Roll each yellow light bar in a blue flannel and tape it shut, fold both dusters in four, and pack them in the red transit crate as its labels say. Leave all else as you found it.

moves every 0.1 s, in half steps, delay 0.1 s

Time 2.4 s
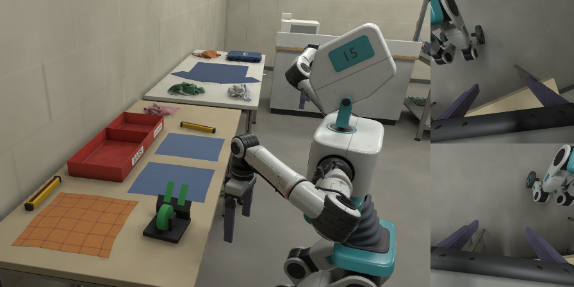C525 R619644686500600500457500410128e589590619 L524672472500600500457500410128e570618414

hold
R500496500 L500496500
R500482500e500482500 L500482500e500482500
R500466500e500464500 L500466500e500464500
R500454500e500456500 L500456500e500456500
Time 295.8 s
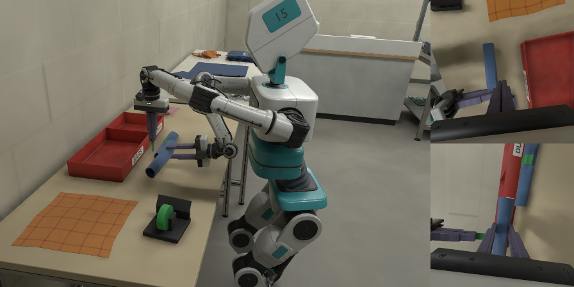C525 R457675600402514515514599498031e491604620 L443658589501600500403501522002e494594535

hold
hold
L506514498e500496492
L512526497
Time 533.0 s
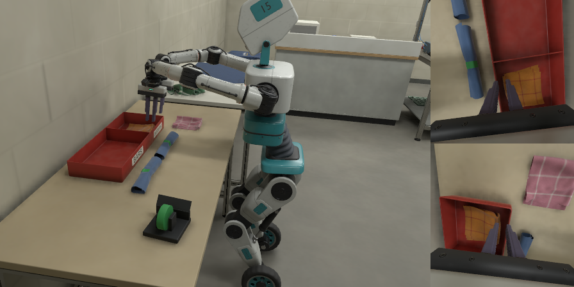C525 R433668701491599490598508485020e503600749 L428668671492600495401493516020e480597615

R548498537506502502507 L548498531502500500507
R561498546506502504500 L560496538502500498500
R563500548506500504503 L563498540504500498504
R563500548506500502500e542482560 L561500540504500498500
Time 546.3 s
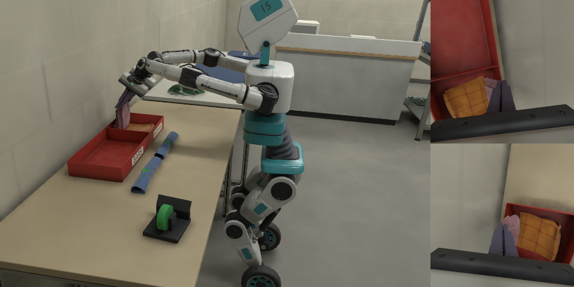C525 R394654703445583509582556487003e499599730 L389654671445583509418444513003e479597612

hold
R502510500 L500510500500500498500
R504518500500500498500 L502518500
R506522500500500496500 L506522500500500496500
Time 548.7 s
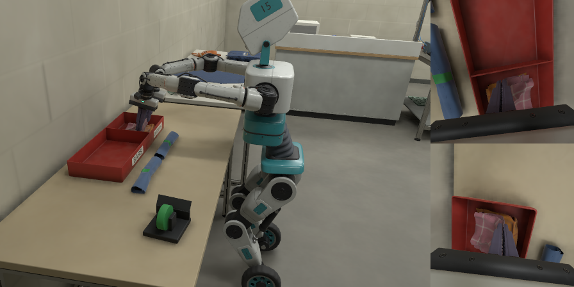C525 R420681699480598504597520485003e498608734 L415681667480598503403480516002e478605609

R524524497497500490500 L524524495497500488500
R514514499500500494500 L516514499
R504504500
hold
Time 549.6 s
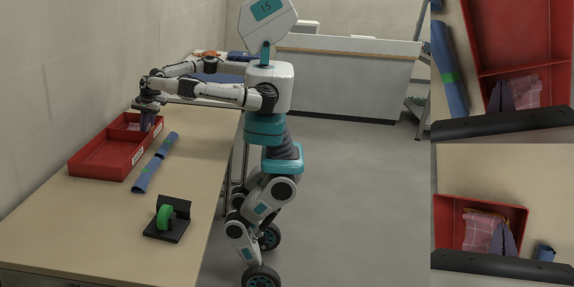C525 R424685698486599502598514484003e498610735 L419685666486599502402486516002e477607609

R502508500500500500510 L502508500500500500506
R502506500500500498505 L504506500
R504504500500500498511 L504502500500500498512
L502500498
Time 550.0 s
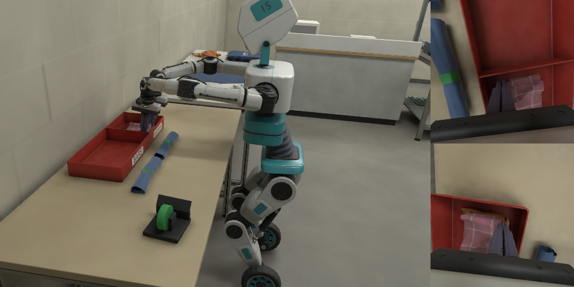C525 R424687698487599502598514484013e498611735 L420687666486599502402486516002e477608609

R502500500500500498509 L504500500500500498519
R504500500 L504502500
R504498500 L504500500
R502486500498500498500 L504488500500500498500
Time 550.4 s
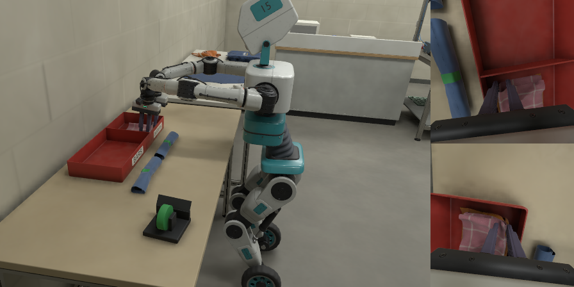C525 R425687698488599502598513484022e498611735 L420687666488599502402487516021e477608609

R504474500498500496500 L502474498500500496500
R504470500500500496500 L502468500500500496500
R504468498500500496500 L504468500
R506466498e500474494 L506466500500500498500
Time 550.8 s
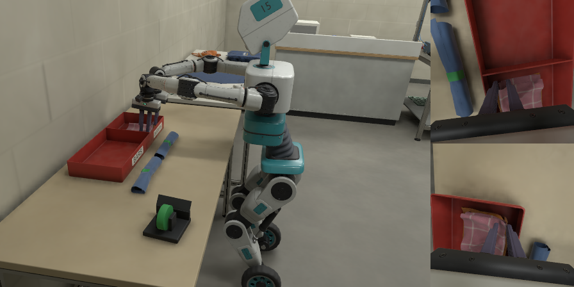C525 R426682698490599502598511484022e498609735 L421682666490599502402490516021e478606609

R508462500500500498500e500474498 L508462500500500496500
R508456502500500498500e502478502 L508456502
R510456501500500498500e502476502 L508456502498500498500
R506472502500500498500 L506472500
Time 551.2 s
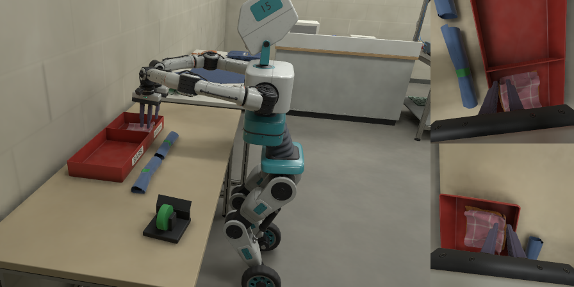C525 R428672698491600501598509484022e499603735 L423673666492600502402491516021e478601609

R502492502
hold
hold
R512482505500500498500 L510484497500500498503
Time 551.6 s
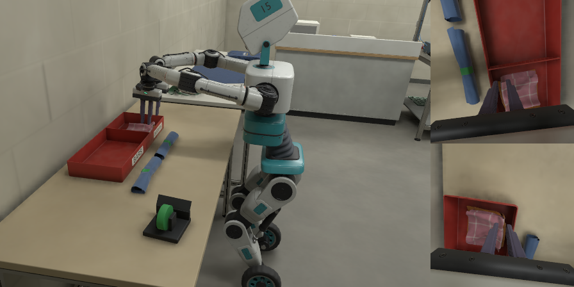C525 R428670698492600501598508484022e499602735 L423670666492600501402492516021e478601609

R527464512500502498500 L518470493500500496512e505476488
R544462523500504496500 L525472486
R556470533498506496500 L533486480500500496521
R562476538498506494500 L535494476500500494500
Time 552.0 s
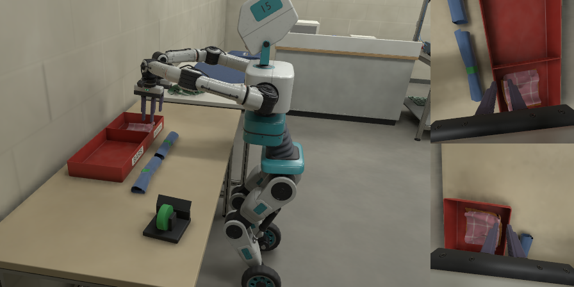C525 R435663702494600501598506482022e502597746 L428665664494600501401494516042e479596604

R567478542500506494500 L537496476500500494508
R569478542500506494500 L539498476500500494500
R571478542500508494500e540480564 L537502478500500494505
R571484544500508494500e544480561 L535508480
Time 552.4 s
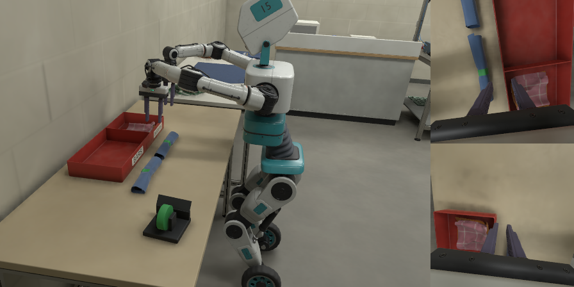C525 R450658711497600500597503477022e510593761 L436665658498600501401498516056e480595595

R569486544500510496500 L533514482498500496500
R569488544500512496500 L529518484
R569490544500512496500 L527524486500500498500
R569490544500512498500 L527526486e505502476
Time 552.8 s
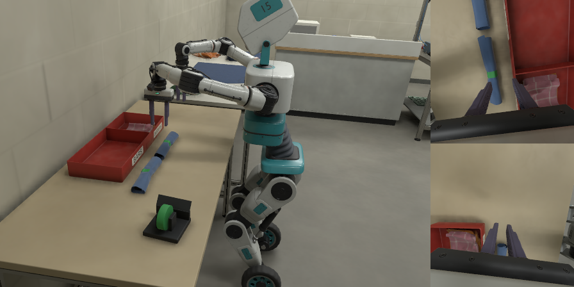C525 R466655721499600500595501470022e521591775 L443668655500600500401500516055e481596589

R569490544500512498500 L525528486
R569490546500512498500 L525526488
R563492542500510498500 L523526489
R540496526500506498500 L515516491
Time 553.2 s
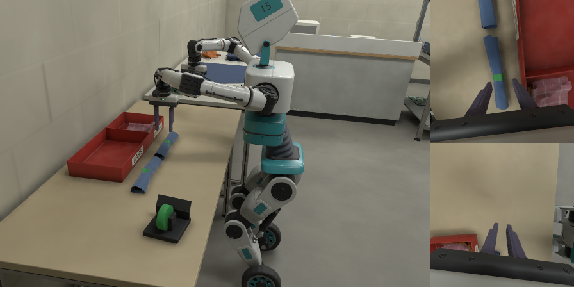C525 R481653731499600500592501461022e535592786 L448674652500600500401500516055e482597584

hold
R500500500
hold
L500502502
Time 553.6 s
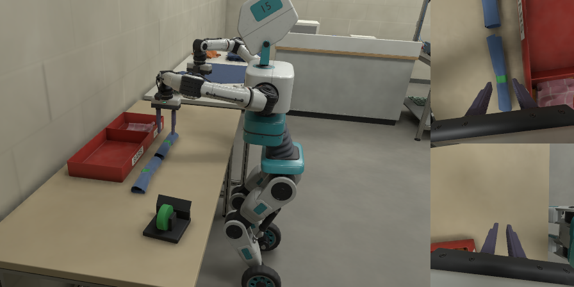C525 R484653733500600500591500459022e536593787 L450675651500600500401500516055e482597584

L500516502
L500532500
L502536498
L502534500
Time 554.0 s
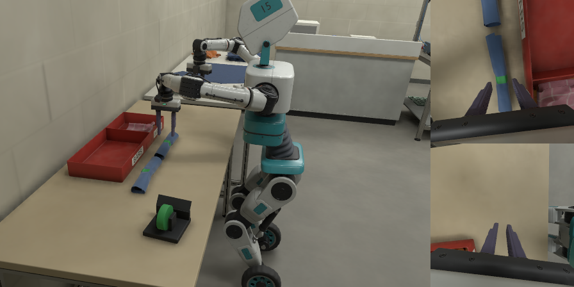C525 R484653733500600500591500459022e536593787 L450680651500600500401500516055e481600584

L500532500
L500528500e498504504
L500526500e498504504
L500526500
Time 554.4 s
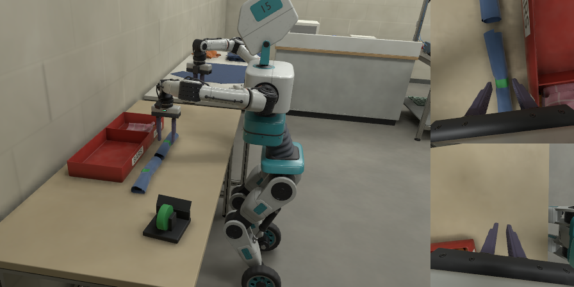C525 R484653733500600500591500459022e536593787 L450687651500600500401500516055e480602585

L500528500
L500524500
L500514500
hold
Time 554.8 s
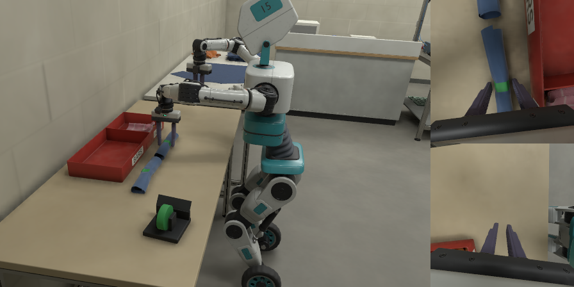C525 R484653733500600500591500459022e536593787 L450692651500600500401500516055e480605585

hold
hold
L500500500500500500495
hold
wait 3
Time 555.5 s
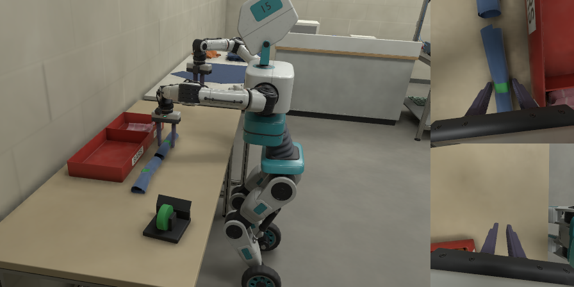C525 R484653733500600500591500459022e536593787 L450692651500600500401500516050e480605585

L500500500500500500495
hold
L500500500500500500495
hold
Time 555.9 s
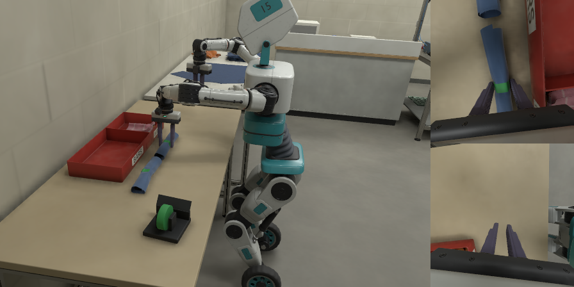C525 R484653733500600500591500459022e536593787 L450692651500600500401500516041e480605585

L500500500500500500495
hold
L500500500500500500495
hold
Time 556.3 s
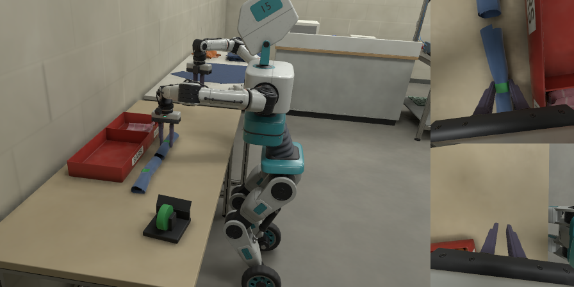C525 R484653733500600500591500459022e536593787 L450692651500600500401500516032e480605585

L500500500500500500495
hold
L500500500500500500495
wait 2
L500482500
L498462500
L498452498
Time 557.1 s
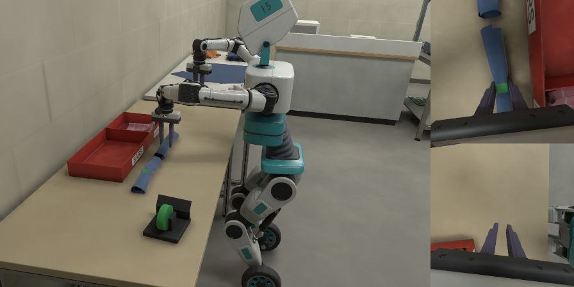C525 R484653733500600500591500459022e536593787 L450690651500600500401500516032e480603585

L498452498
L496456496
L492458493
L483462485500500502500e507478492
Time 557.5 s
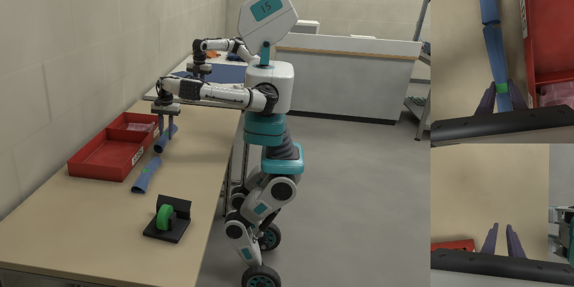C525 R484653733500600500591500459022e536593787 L449680650500600500401500516032e481600583

L475464478500500504500
L470466474
L466470472500500504500
L462472468
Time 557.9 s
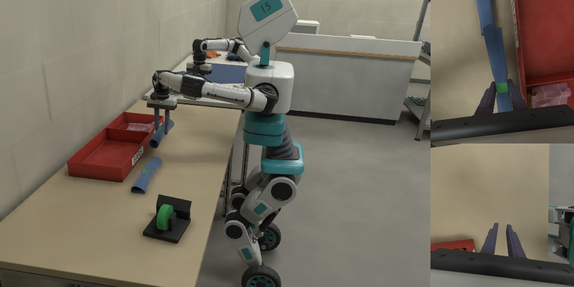C525 R484653733500600500591500459022e536593787 L443672645498600501401498516032e483597581

L462474468500500504500
L460480468500500506500
L458486467500500506500
L454492465500498506500
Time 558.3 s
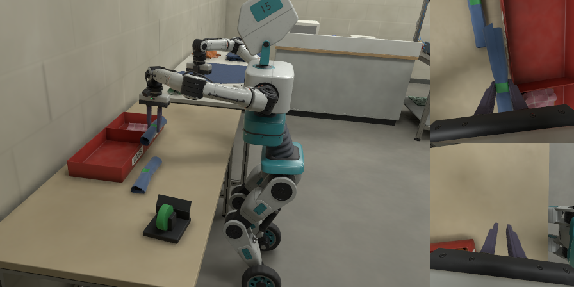C525 R484653733500600500591500459022e536593787 L434668638495600501401494516032e484596578

L452496467e500500500
L450500467500500506500
L450502467
L450504465500500506500
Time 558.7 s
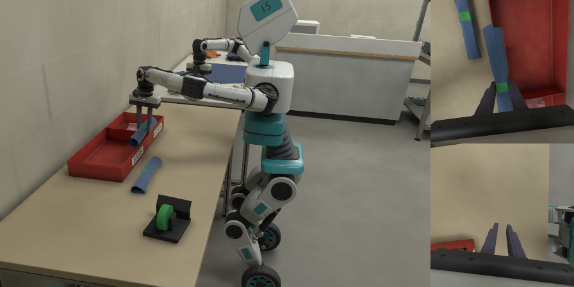C525 R484653733500600500591500459022e536593787 L424667631491600502402491516032e484598578

L448502465500500506500
L448500465500500506500
L450502465500500506500
L450502465500500506500
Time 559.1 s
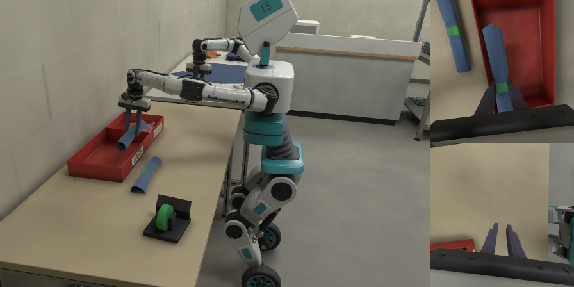C525 R484653733500600500591500459022e536593787 L414668624488599502402488516032e483600579

L452504467500500506500
L456508471500500506500
L460514476
L469522482500500504500e493508518
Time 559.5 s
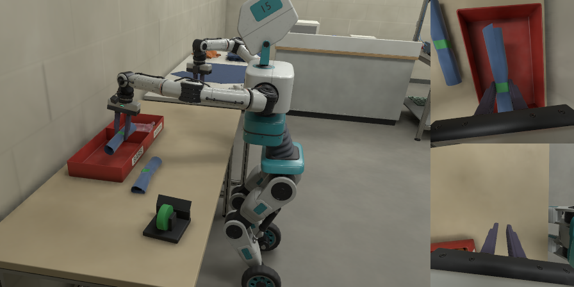C525 R484653733500600500591500459022e536593787 L402670616484599503403484515032e481604583

L477528489e493512514
L486534495e493518512
L490540499
L490538499
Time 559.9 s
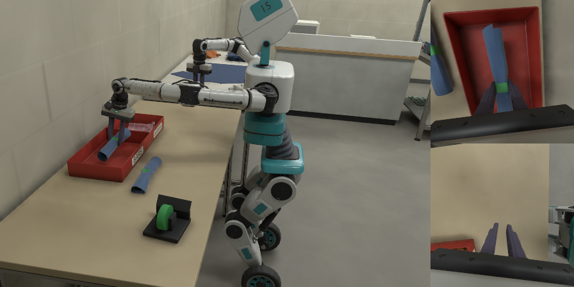C525 R484653733500600500591500459022e536592787 L397677614483598503403483516032e479608587

L492536498
L496532500
L498526500
L500520500
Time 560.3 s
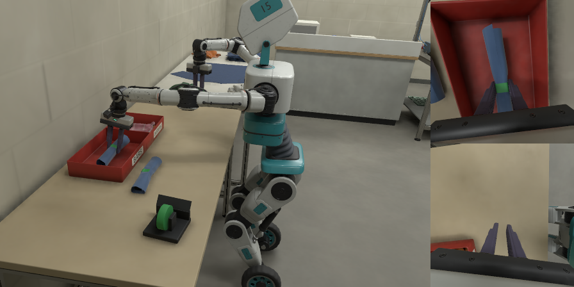C525 R484653733500600500591500459022e536592787 L396685614483598503403483516032e479612588

L500518502
L500518502
L500516500
L500510498
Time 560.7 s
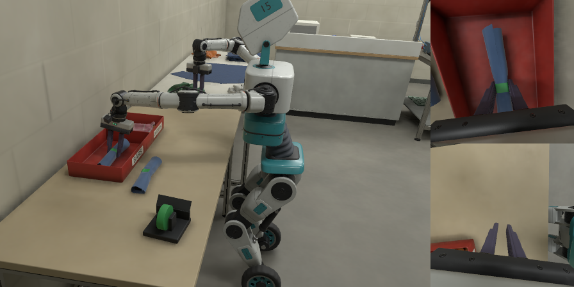C525 R484653733500600500591500459022e536592787 L396690614483598503403483516032e479614589

hold
hold
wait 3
L500496500
hold
